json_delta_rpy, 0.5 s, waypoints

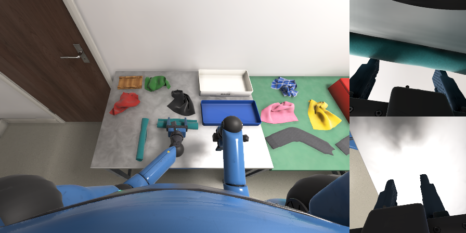R 371 -225 93, 0 0 -100, 100 -2 0, 40. L 542 -15 41, 92 -3 -38, 3 100 0, 88. Base. Head 0 60. Camera 96 0 865, 50 0 -87, 0 -100 0

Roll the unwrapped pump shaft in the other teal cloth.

{"right": {"position": {"x": 0.3, "y": -0.1, "z": -0.4}}, "left": {"position": {"x": -5.3, "y": 0.3, "z": -3.9}, "rotation": {"roll": 0.0, "pitch": -0.1, "yaw": 0.0}}, "base": {"forward": 0.1, "left": 0.0, "turn_left": 0.0}}
